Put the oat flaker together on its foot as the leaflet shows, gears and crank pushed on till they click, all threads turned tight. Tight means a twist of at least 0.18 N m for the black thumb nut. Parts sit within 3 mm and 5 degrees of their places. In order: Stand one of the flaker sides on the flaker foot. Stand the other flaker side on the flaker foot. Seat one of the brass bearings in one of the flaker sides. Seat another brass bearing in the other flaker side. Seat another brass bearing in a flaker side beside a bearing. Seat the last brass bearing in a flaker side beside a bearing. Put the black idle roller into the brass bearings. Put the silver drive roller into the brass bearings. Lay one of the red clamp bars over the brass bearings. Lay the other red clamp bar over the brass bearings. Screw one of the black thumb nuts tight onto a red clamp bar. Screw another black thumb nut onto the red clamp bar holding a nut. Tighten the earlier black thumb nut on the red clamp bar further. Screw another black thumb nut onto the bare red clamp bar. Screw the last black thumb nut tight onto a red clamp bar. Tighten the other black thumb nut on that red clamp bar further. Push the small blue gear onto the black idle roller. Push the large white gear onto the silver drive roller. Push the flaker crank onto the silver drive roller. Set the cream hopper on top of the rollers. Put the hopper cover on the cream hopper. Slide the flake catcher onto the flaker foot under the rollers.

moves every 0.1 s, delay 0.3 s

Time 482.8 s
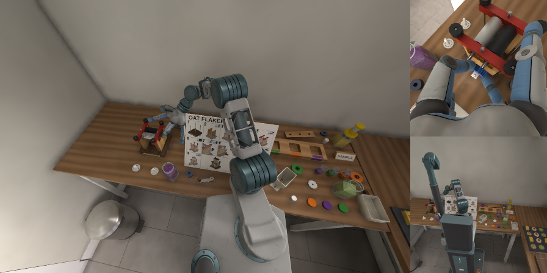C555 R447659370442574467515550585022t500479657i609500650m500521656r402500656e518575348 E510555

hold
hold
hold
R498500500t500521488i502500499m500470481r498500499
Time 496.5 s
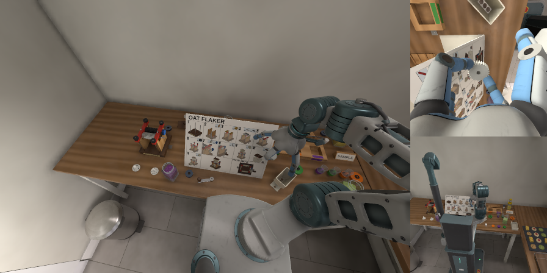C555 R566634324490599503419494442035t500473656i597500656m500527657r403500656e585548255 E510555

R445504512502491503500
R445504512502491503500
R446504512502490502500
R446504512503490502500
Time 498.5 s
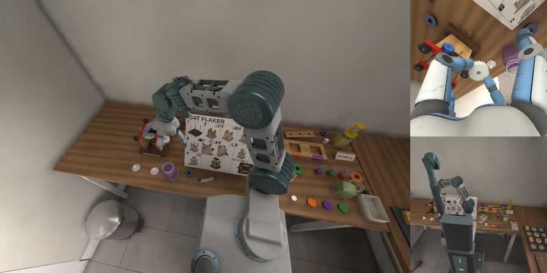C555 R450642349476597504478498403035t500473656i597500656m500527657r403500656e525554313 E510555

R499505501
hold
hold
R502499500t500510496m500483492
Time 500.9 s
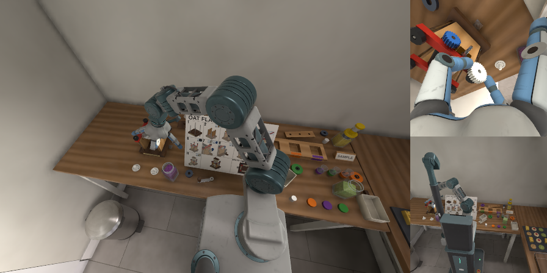C555 R441653351473596505483500401037t500472657i615500646m500528657r384500645e515559317 E510555

R516506503518500499500i494500504r506500504
R515506504519500498500i496500503r505500503
R512506505519500498500r504500503
R508507506519500498500i500500499r505500503
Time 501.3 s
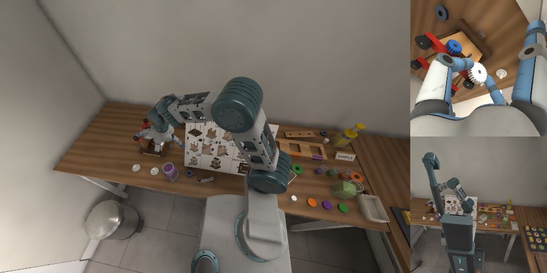C555 R445655353474594521484517403034t500474656i610500649m500527657r389500649e518557313 E510555

R504507506519500498500i502500499
R502507506519500498500i501500499r501500500
R501507506518500499500i497500501r501500500
R501506506517500499500i498500501m500479490r502500501e479515487
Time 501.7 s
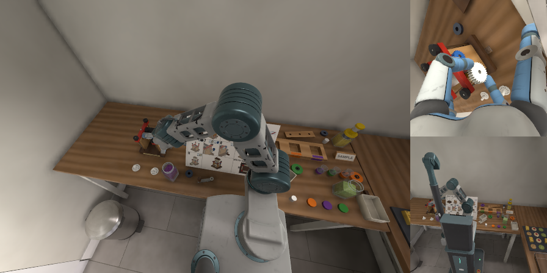C555 R450657356476585546484543411034t500474656i605500652m500527657r395500652e517556306 E510555

R500505504514500499500i497500502r504500502e483514489
R500503502509500499500i495500502r505500502
R500501501504500500500i497500502
Rr503500501
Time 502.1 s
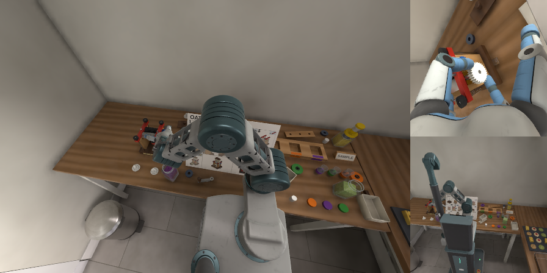C555 R450659359477572566486564425034t500474656i605500653m500527657r397500653e509559301 E510555

Ri498500501r502500501
Ri500500499
hold
R500499500501499502500i499500500
R500499501501497503500i496500502
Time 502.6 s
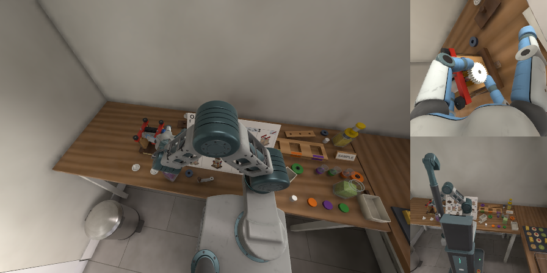C555 R450659359477568570486569429034t500474656i601500655m500527657r402500655e506562299 E510555

R500499501501497503500
R499499500
R497500499
R497500500
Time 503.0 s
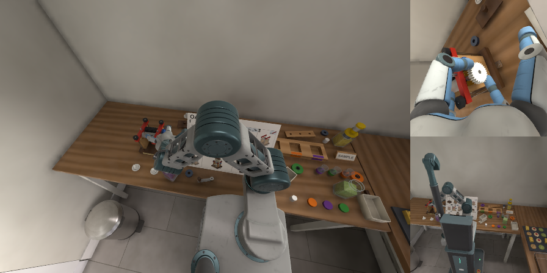C555 R450659360474567570486569429034t500474656i600500655m500527657r402500656e507561299 E510555

R498500501
R498500501
R497500500
R497500500
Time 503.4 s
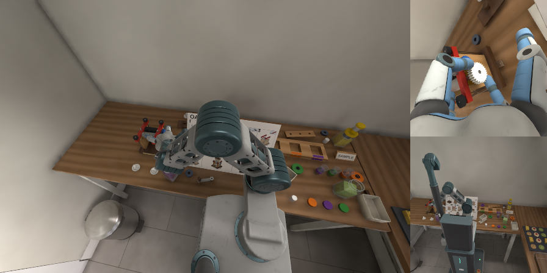C555 R449659360472566570485569429034t500474656i597500656m500527657r403500656e507562299 E510555

hold
hold
hold
R498499500t500520490i503500498m500467481r497500499
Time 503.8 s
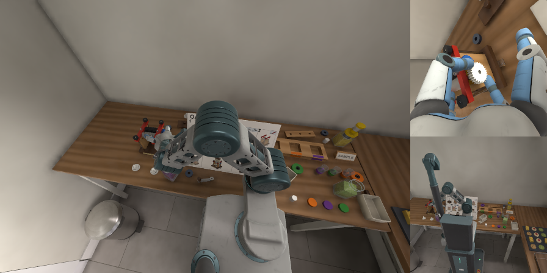C555 R448659360472566570486569429034t500474656i597500656m500527657r403500656e506562299 E510555

R496499501500500499500t500530482m500454466
R495500501t500531481i502500499m500453464r499500499
R494500501i499500500r501500500
R494500501i498500501m500452463r502500501
R494500501
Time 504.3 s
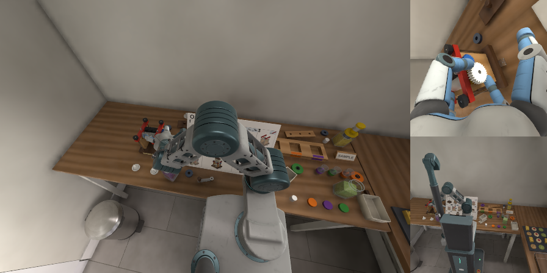C555 R447658360473566570486569429033t500475656i599500655m500527657r400500655e505562299 E510555

R493500501
R494500501
R494500501
R493501502
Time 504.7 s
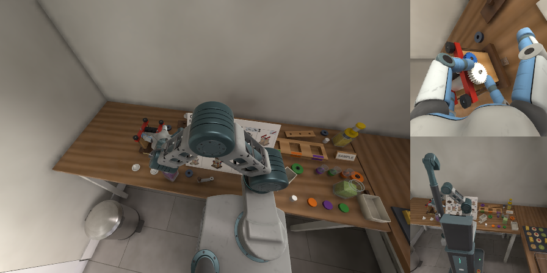C555 R445658361473566570486569429032t500475655i598500655m500527657r402500655e503563300 E510555

R493501502
R494502502
R495502502500500501500
hold
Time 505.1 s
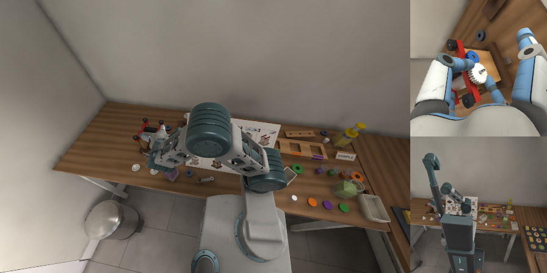C555 R442658361473566570486569429032t500476655i597500655m500527657r402500656e501564300 E510555

R497501501t500528483r501500500
R500501500
R502500500
R505500499
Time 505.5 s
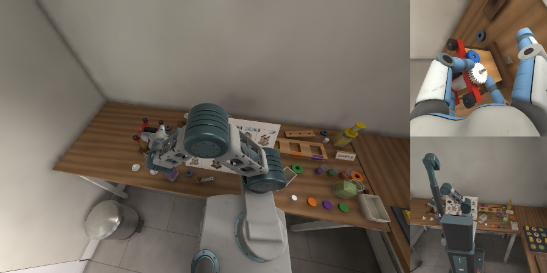C555 R442659361474566570486570430032t500476655i597500655m500527657r402500656e500564300 E510555

R505500499
R505499499
hold
hold
